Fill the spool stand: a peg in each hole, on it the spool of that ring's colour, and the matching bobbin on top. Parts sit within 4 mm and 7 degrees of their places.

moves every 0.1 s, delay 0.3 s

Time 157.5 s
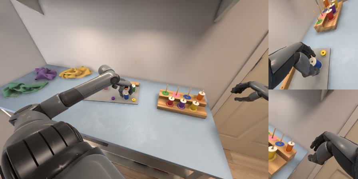C540 R632591352481586547506453588022t517527623i525566625m506566625r486567621e611584227 L487622388500600500417500445037t517480624i526426625m506427624r487460566e407583308 E541540

Lt500501500i500505500m500499500
Lt500499500i500501500m500501500
Lt500495499i500501499m500502499r500500499
Lr500500497
L500499500
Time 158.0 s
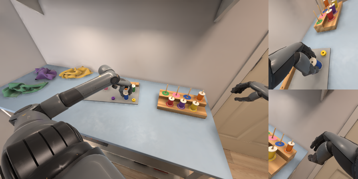C540 R632591352481586547506453588022t517527623i525566625m506566625r486567621e611584227 L487622388500600500417500445031t517479624i525432625m506430625r487460566e407583308 E541540

L500493500i500502500m500502500r500500497
L500485500r500499498
L500475500r500499498
L500470500
L500473500
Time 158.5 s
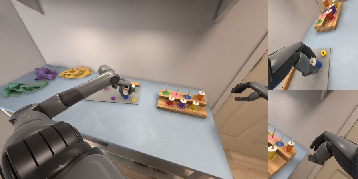C540 R632591352481586547506454588022t517527623i525566625m506566625r486567621e611584227 L487620388500600500417500445030t517477623i525432624m506431625r487460563e407582309 E541540

L500480499
L500489500
Lm500503499r500500499
Lt501495499
hold
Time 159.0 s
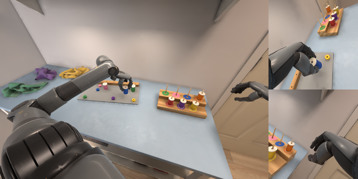C540 R632591352481586547506453588022t517527623i525566625m506566625r486567621e611584227 L487607388500600500417500445030t517477623i525432625m506431625r487459561e407579311 E541540

L501499500i500503499
L504493499
L509487499
L523481498i500502500r500500499
L537479496
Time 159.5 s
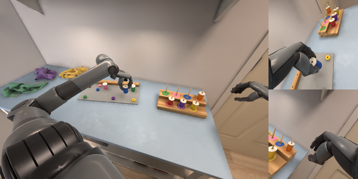C540 R632591352481586547506453588022t517527623i525566625m506566625r486567621e611584227 L487607388500600500417500445029t517477623i525432624m506431625r487459561e407578311 E541540

L546479495
L550481495
L552482495501501500500
L553484495
L554485495
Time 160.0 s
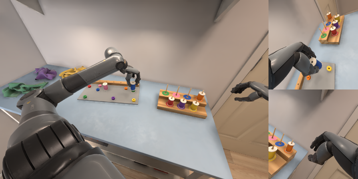C540 R632591352482586547506454588022t517527623i525566625m506566625r486567621e611584227 L505597386499600500417499445029t517477623i525432625m506431625r487459560e416571323 E541540

L554485494
L554484494
L554485494501501499500
L554485494
L554485494
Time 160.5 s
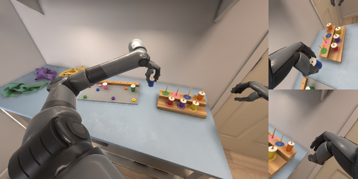C540 R632591352482586547506454588022t517527623i525566625m506566625r486567621e611584227 L533588383499600500416499445029t517477623i525432625m506431625r487459560e437570338 E541540

L554485495501500499500
L554487495
L554490494501501499500
L553495494
L548505495
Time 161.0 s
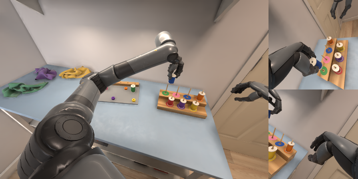C540 R632591352482586547506454588022t517527623i525566625m506566625r486567621e611584227 L563580381499600501416500446029t517477623i525432625m506431625r487459560e466568344 E541540

L539515497
L523519498
L507517500
L499512501
L499505500
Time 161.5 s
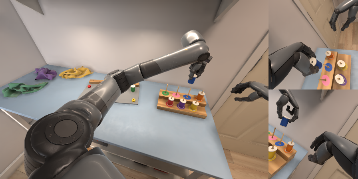C540 R632591352481586547506454588022t517527623i525566625m506566625r486567621e610584227 L589583378499600501415500447029t517477623i525432625m506431625r487459560e486567342 E541540

L500502500
L500501500
hold
hold
L500504500499500500500
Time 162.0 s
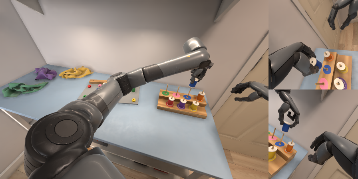C540 R632591352481586547506453588022t517527623i525566625m506566625r486567621e611584227 L589586379500600502415501447029t517477623i525432625m506431625r487459560e486569342 E541540

L501509500498500500500
L501511500
L500509500
L500510500
L500512500
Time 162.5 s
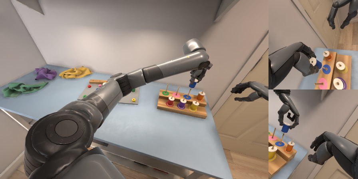C540 R632591352481586547506453588022t517527623i525566625m506566625r486567621e611584227 L589590379500600500415500447029t517477623i525432625m506431625r487459560e486570341 E541540

L500519500t499495499i500503499m500503499
L500526500
L500530499e494510498
L500528500
L499521500
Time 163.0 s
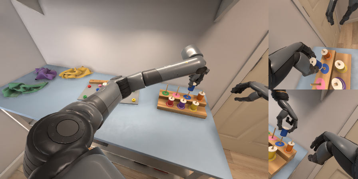C540 R632591352481586547506453588022t517527623i525566625m506566625r486567621e611584227 L589597379500600500415500447029t517477623i525432625m506431625r487459560e485574340 E541540

L499515499
L500507499500500499500
L500503500t501496500i500502500
Lt500499500i500501500m500501500
L500501500t500501500i500499500m500499500
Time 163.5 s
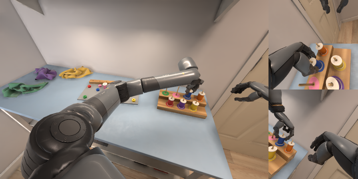C540 R632591352481586547506454588022t517527623i525566625m506566625r486567621e611584227 L589609379500600500415500447029t516477623i525432624m506431624r487459560e483578339 E541540

L500501500i500498500m500498500
Lt500502500i500498500m500498500
Lt500502500i500497500m500497500
Lt500505500i501493500m500494500r500500501
Lm500494500r500501504
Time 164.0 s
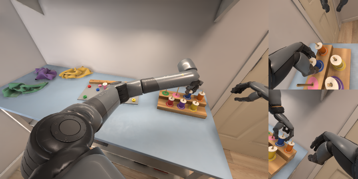C540 R632591352481586547506453588022t517527623i525566625m506566625r486567621e611584227 L589610379501600500415500447032t516479623i526431625m506430624r487459560e483578339 E541540

Lt501503500r500501505
Li500498500r500501505
Lr500500503
hold
Lr500500501
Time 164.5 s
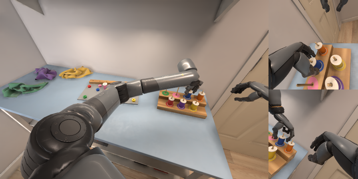C540 R632591352481586547506453588022t517527623i525566625m506566625r486567621e611584227 L589610379501600500415500447044t516483623i526424625m506423625r487460564e483578339 E541540

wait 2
L500492500
L500482500
L499469500
L497459500
L486456500
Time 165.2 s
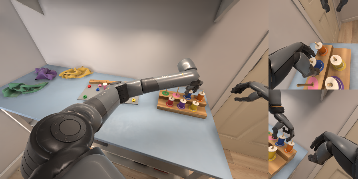C540 R632591352481586547506454588022t517527623i525566625m506566625r486567621e611584227 L589607379501600500415501447044t517484623i526423625m506423625r487460567e483577340 E541540

L472460501
L459470503
L451479503
L447487503
L446492503e451496500
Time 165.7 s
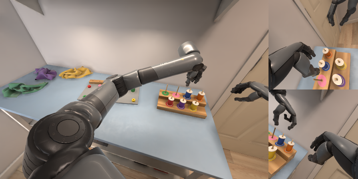C540 R632591352481586547506453588022t517527623i525566625m506566625r486567621e611584227 L578585379501600500415501447044t517484623i526423625m506423625r487460567e476570343 E541540

L445495503
L445496503499500501500
L445498504
L445499506
L445501508
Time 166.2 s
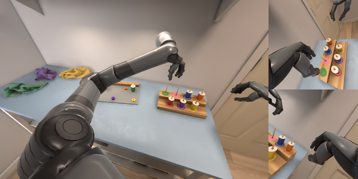C540 R632591352481586547506453588022t517527623i525566625m506566625r486567621e611584227 L552581380501600500415501447045t517484623i526423625m506423625r487460567e449569342 E541540

L445502509
L446503510500499501500
L447504511
L447506513
L448507515
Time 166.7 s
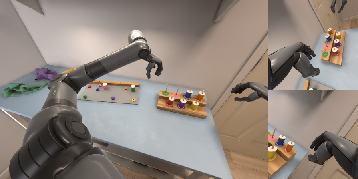C540 R632591352481586547506453588022t517527623i525566625m506566625r486567621e611584227 L523581384501600500416501447045t517484623i526423625m506423625r487460567e424565332 E541540

L449509517
L450511518
L450513520
L451514521
L452515522
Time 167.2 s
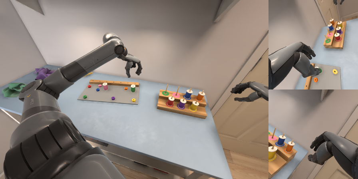C540 R632591352481586547506453588022t517527623i525566625m506566625r486567621e611584227 L494584392501600500416501446045t517484623i526423625m506423625r487460567e412569321 E541540

L453516523
L454518523
L454520522
L456523521
L459526519
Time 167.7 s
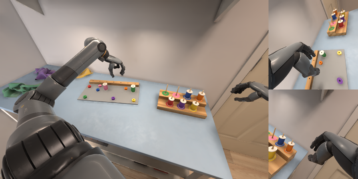C540 R632591352481586547506453588022t517527623i525566625m506566625r486567621e611584227 L468592403501600500416501446045t517484623i526423625m506423625r487460567e410575316 E541540

L467529516
L475531512
L486526507
L496518502
L500509500
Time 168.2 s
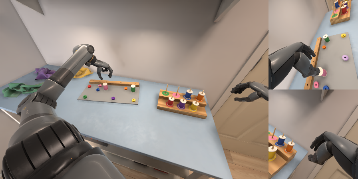C540 R632591352481586547506453588022t517527623i525566625m506566625r486567621e611584227 L446607413501600500416500446045t517484623i526423625m506423625r487460567e412578317 E541540

L500504499
hold
L500501500
hold
hold
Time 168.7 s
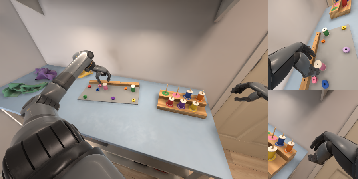C540 R632591352481586547506453588022t517527623i525566625m506566625r486567621e611584227 L444614414500600500416500446045t517484623i526423625m506423625r487460567e412579317 E541540

L501503499
L501508498
L500514498
L500517498
L500515499
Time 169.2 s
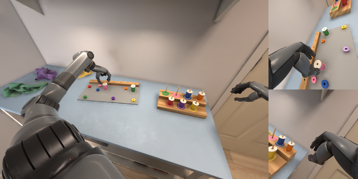C540 R632591352481586547506453588022t517527623i525566625m506566625r486567621e611584227 L444615414500600500416500446045t517484623i526423625m506423625r487460567e412580316 E541540

L500511500
L500505500
hold
hold
Lt500497500i500503500m500503500
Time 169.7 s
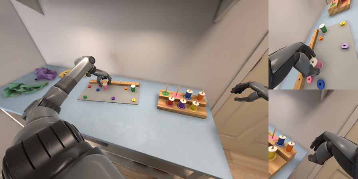C540 R632591352481586547506454588022t517527623i525566625m506566625r486567621e611584227 L444623414500600500416500446045t517484623i526423625m506423625r487460567e413583315 E541540

Lt500495500i500505500m500505500
Lm500505500
Lt500496500i500505500m500505500
Lt500496500i500505500m500505500
Lt500496500i500505500m500505500
Lt500496500i500505500m500502500
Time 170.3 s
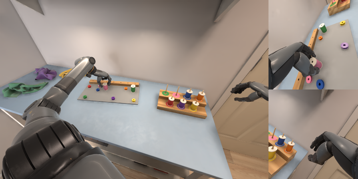C540 R632591352481586547506454588022t517527623i525566625m506566625r486567621e611584227 L444622414500600500416500446034t517479624i526428625m506428625r487460567e413583315 E541540

Lt500499500i500501500
Lt500495499i500501499m500502499r500500499
Lm500503499r500500497
L500499500t500493499i500503500m500504499
L500493500r500500497
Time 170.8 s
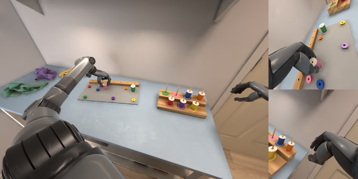C540 R632591352481586547506453588022t517527623i525566625m506566625r486567621e611584227 L444622414500600500416500446030t517478624i525432625m506431625r487460567e413583315 E541540

L500485500r500500497
L500475500i500503499e496488503
L500469500e495485503
L500473499t501494499r500499498
L500481499
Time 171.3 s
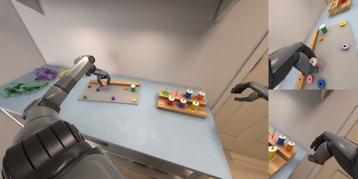C540 R632591352481586547506454588022t517527623i525566625m506566625r486567621e611584227 L444618414500600500416500446029t517477624i525432625m506431625r487460562e412580316 E541540

L500489500
hold
hold
hold
hold
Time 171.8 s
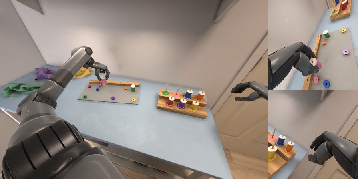C540 R632591352481586547506453588022t517527623i525566625m506566625r486567621e611584227 L444607414500600500416500446029t517477624i525432625m506431625r487459560e411576317 E541540

L504494499
L510487497
L524482494
L537482490
L547484488
L552486487
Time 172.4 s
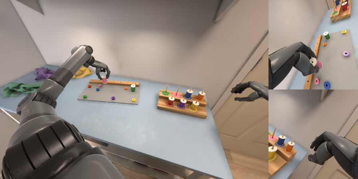C540 R632591352482586547506454588022t517527623i525566625m506566625r486567621e611584227 L447603413500600500416500446029t517477624i525432625m506431625r487459560e411575317 E541540

L553488487
L552490487
L552490487
L553490486e512491514
L554491486
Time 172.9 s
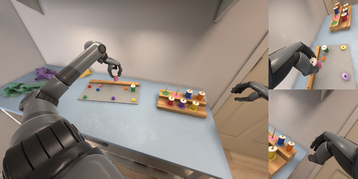C540 R632591352482586547506454588022t517527623i525566625m506566625r486567621e611584227 L474596407500600500416500446029t517477624i525432625m506431625r487459560e414574321 E541540

L553491487500500500500
L553490487
L553490487
L553491487
L553490486
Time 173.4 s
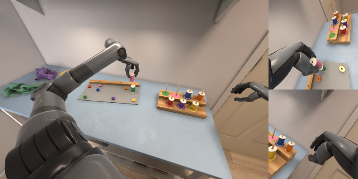C540 R632591352482586547506454588022t517527623i525566625m506566625r486567621e611584227 L506590399499600500416499446029t517477624i525432625m506431625r487459560e423570330 E541540

L553490486
L554490487
L553491487
L553491487
L553492486
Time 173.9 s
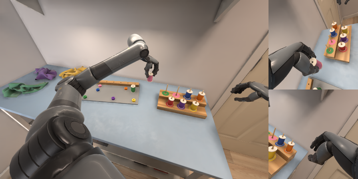C540 R632591352482586547506454588022t517527623i525566625m506566625r486567621e611584227 L532586393499600499416499446029t517477624i525432625m506431625r487459560e442571339 E541540

L552494486
L549498488
L544502489
L528508493
L512512497
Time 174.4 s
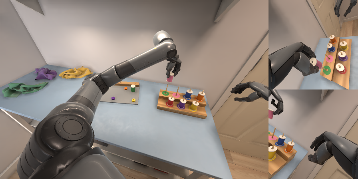C540 R632591352482586547506454588022t517527623i525566625m506566625r486567621e611584227 L561582386499600499416499446029t517477624i525432625m506431625r487459560e466570344 E541540

L502509499500501499500
L499505500
hold
hold
hold
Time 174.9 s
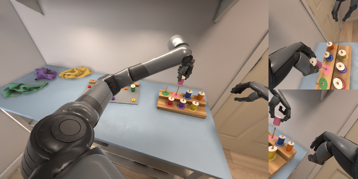C540 R632591352482586547506454588022t517527623i525566625m506566625r486567621e611584227 L572586383500600499415499447029t517477624i525432625m506431625r487459560e472572343 E541540

hold
L500505500
L501509500499500501500
L501510500
L500509500
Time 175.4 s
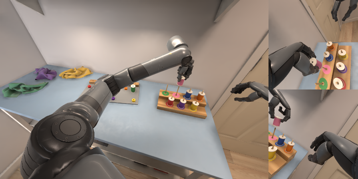C540 R632591352481586547506453588022t517527623i525566625m506566625r486567621e611584227 L572586383500600499415499447029t517477624i525432625m506431625r487459560e472572343 E541540

L499510500
L500512500
L500519500
L500526500
L500530500
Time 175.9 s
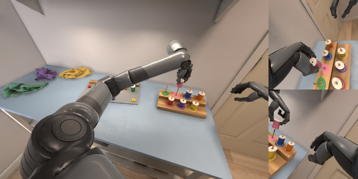C540 R632591352481586547506453588022t517527623i525566625m506566625r486567621e611584227 L572592383499600499416498447029t517477624i525432625m506431625r487459560e472575342 E541540

L501528499
L500521499
L499515500
L500508500t499494499r500499500
Lt499496499i500502500m500502499
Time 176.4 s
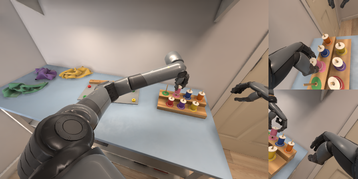C540 R632591352481586547506454588022t517527623i525566625m506566625r486567621e611584227 L572606383499600498415498447029t517477624i525432625m506431625r487459560e470581340 E541540

L500501500t500499500i500501500m500501500r500501500
Lt501500500i500499500m500499500r500501500
Lt501501500i500498500
Lt500502500i500498500m500498500
Lt500503500i500497500m500497500
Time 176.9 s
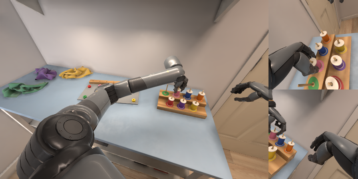C540 R632591352481586547506453588022t517527623i525566625m506566625r486567621e611584227 L572609384499600499416498447030t517478624i525432625m506431625r487459560e470582340 E541540

Lt500505500i501494500m500494500r500500501
Li501493500m500494500r500500504
Lr500500505
Lr500500505
hold
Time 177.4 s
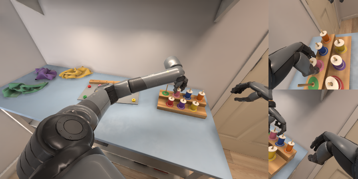C540 R632591352481586547506454588022t517527623i525566625m506566625r486567621e611584227 L572609384499600499416498447040t517482624i526426625m506426625r487459560e470582340 E541540

hold
Lr500500501
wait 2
L500492500
L500483500
L500470500
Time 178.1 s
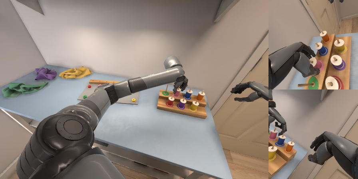C540 R632591352481586547506453588022t517527623i525566625m506566625r486567621e611584227 L572609384499600499415498447045t517484624i526423625m506423625r487459566e470582340 E541540

L498460500e502481507
L488457501
L475461503
L462473505500499500500
L452487506
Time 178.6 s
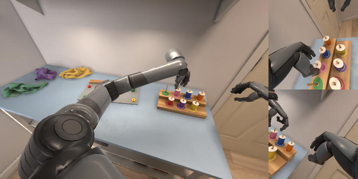C540 R632591352481586547506453588022t517527623i525566625m506566625r486567621e611584227 L571595384499600499416498447045t517484624i526423625m506423625r487459566e470574343 E541540

L448498507
L448504509500500500500
L449509511500499500500
L450512514
L452515517
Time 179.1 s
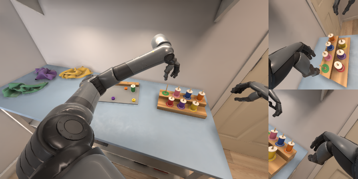C540 R632591352481586547506453588022t517527623i525566625m506566625r486567621e611584227 L548586386499600499416499446045t517484624i526423625m506423625r487459566e449573341 E541540

L454517519500499500500
L456520521
L458522522
L459524523500499500500
L461525523
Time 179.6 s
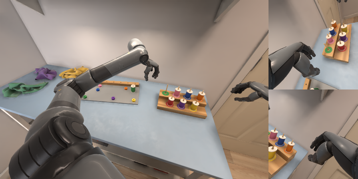C540 R632591352481586547506453588022t517527623i525566625m506566625r486567621e611584227 L520594396500600500417500444045t517484624i526423625m506423625r487459566e429573333 E541540

L466527520
L474527515
L486522508
L495515503
L499509501
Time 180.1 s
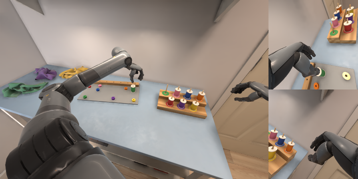C540 R632591352481586547506453588022t517527623i525566625m506566625r486567621e611584227 L501607407500600500417500444045t517484624i526423625m506423625r487459566e422575328 E541540

L500504500
hold
hold
hold
L500504499
